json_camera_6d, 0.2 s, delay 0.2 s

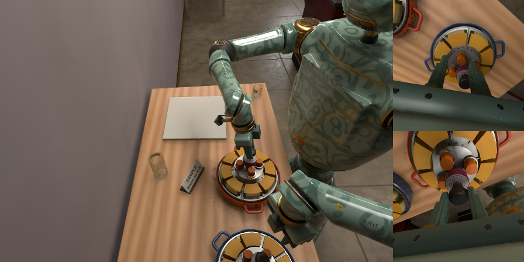R 185 68 818, 31 68 66, 26 -73 63, 32. L 216 258 610, 7 66 75, 32 69 -64, 36. Base. Camera 867, -7 -66 -75
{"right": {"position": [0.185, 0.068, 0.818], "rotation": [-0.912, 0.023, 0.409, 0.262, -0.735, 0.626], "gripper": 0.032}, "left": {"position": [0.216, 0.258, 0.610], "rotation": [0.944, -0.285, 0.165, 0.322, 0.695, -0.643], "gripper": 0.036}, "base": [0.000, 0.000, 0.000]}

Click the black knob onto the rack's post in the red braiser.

{"right": {"position": [0.185, 0.070, 0.821], "rotation": [-0.912, 0.022, 0.409, 0.262, -0.736, 0.625], "gripper": 0.022}, "left": {"position": [0.216, 0.258, 0.610], "rotation": [0.944, -0.285, 0.165, 0.322, 0.695, -0.643], "gripper": 0.036}, "base": [0.000, 0.000, 0.000]}
